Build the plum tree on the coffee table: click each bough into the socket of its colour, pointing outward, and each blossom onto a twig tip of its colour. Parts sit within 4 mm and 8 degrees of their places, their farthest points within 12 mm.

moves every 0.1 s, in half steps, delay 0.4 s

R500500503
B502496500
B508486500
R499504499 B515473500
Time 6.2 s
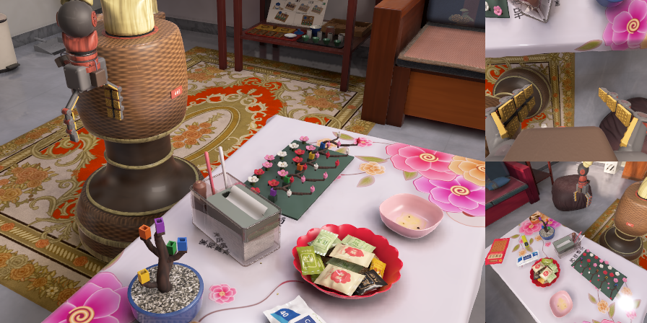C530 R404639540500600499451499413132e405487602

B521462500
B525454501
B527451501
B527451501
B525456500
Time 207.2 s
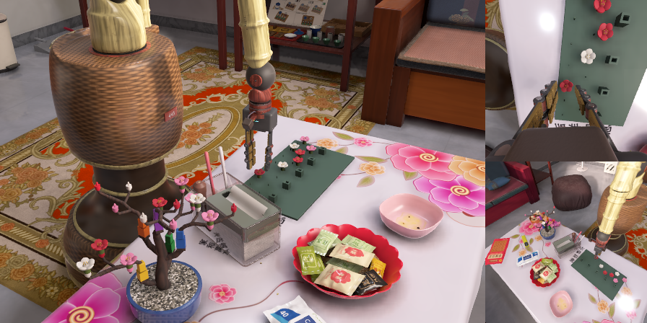C530 R510691584500600500591500459039e486522594

hold
hold
R499500499
R499502499500500500485
hold
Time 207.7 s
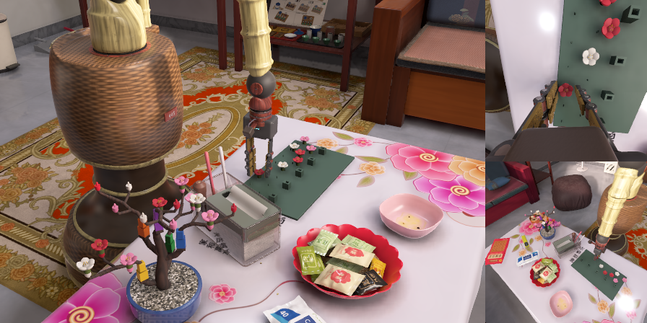C530 R510697584500600500591500459039e488527593

hold
hold
hold
hold
hold
hold
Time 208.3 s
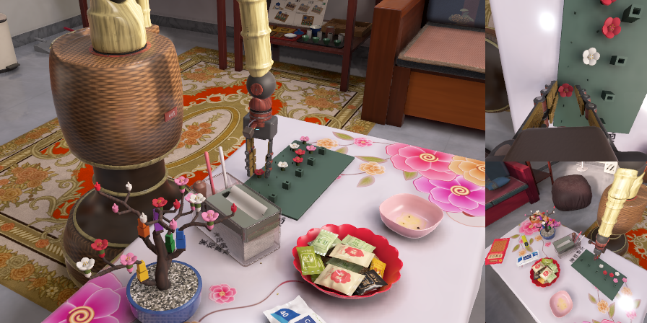C530 R510697584500600500591500459035e488527593

hold
R499500499501500499496
Re510498496
hold
hold
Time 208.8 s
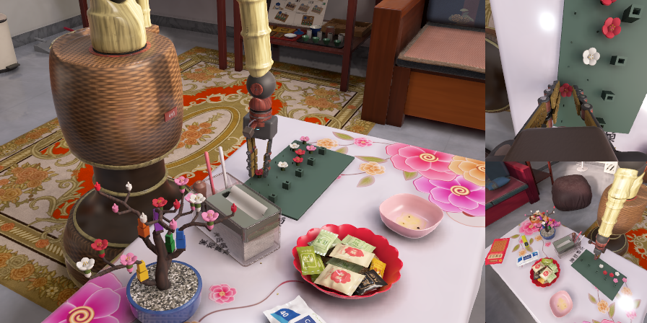C530 R510697584500600500591500459027e488527593

hold
hold
R500488500
R499474499
R497456486
R492444468
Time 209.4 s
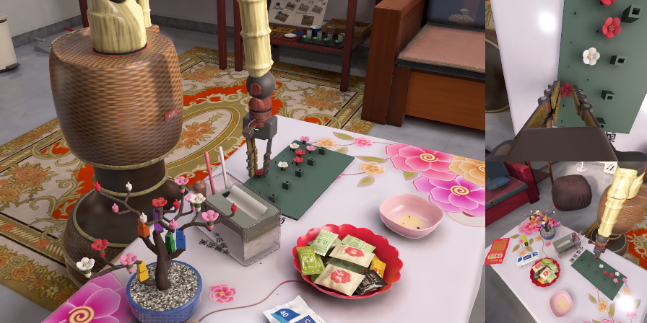C530 R510697584500600500591500459027e489527592

R494436444
R488436427
R486438417
R486442414
R486446411
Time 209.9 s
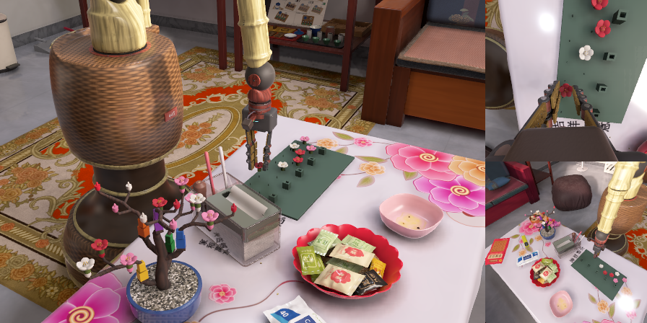C530 R510687581501600500591500459027e484519591

R487446410
R486448411
R487448410
R486448408
R487448407
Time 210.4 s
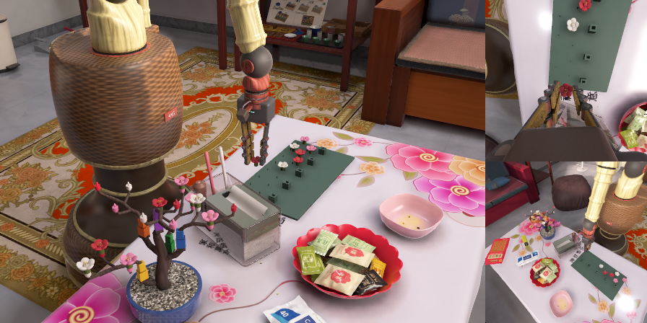C530 R506670558501600501591500459027e472507581

R486450408
R486452408
R486452408
R486452408
R486452408499498499500
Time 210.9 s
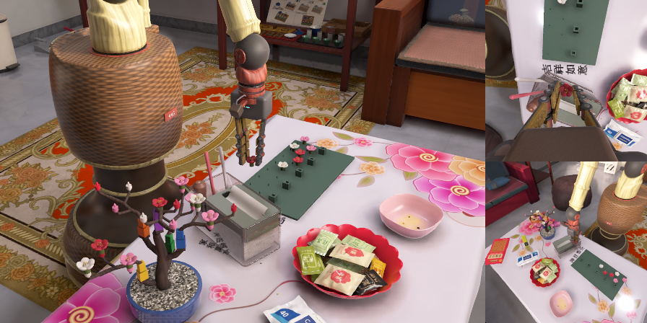C530 R502656534500600501591500459027e461500572

R486454408
R486454408
R487452410
R486454408
R486456408
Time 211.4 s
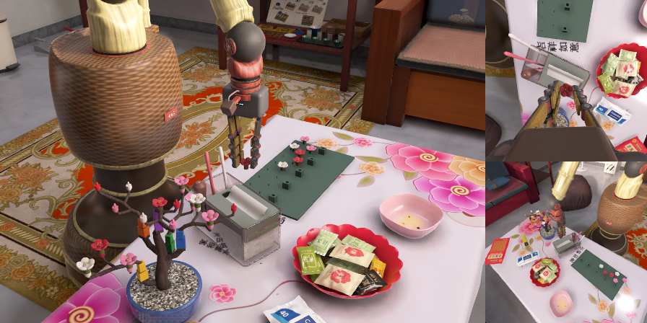C530 R498642508500600501591500459027e454498564

R486458408
R487460410
R488466421
R491478438
R492494462
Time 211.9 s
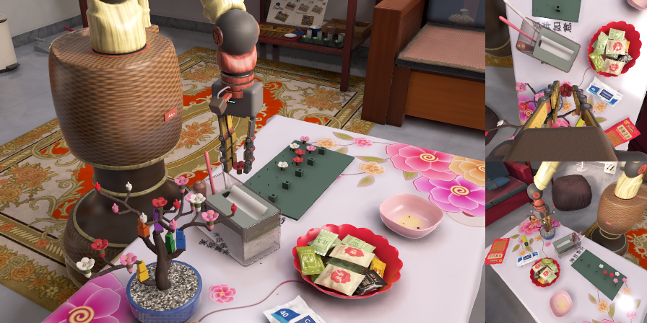C530 R494629482500600501591500459027e449500554

R495508482
R499510496
R500504500
hold
hold
